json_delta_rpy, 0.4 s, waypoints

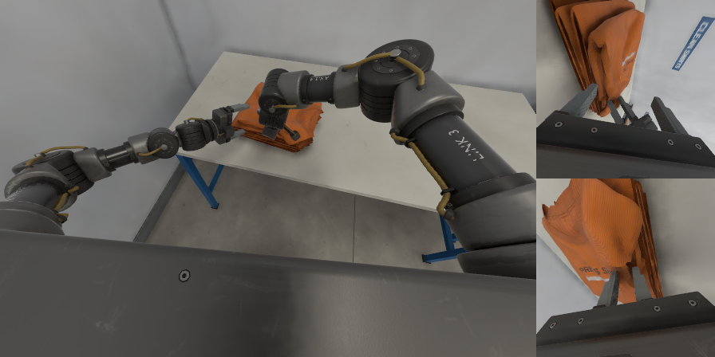R 660 25 109, 60 -1 -80, -75 35 -56, 24. L 641 144 150, 73 -61 -31, 23 -20 95, 95. Base. Head 5 60. Camera 117 6 642, 50 4 -87, 9 -100 0

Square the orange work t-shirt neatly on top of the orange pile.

{"right": {"position": {"x": 2.2, "y": -1.8, "z": 4.0}, "rotation": {"roll": 0.1, "pitch": -0.3, "yaw": 0.4}, "grip": 0.33}, "left": {"position": {"x": -0.4, "y": -0.4, "z": -0.8}, "rotation": {"roll": -0.2, "pitch": 0.1, "yaw": 0.1}}, "base": {"forward": -0.8, "left": 0.0, "turn_left": 0.0}, "head": {"pan": -0.8, "tilt": -0.1}}
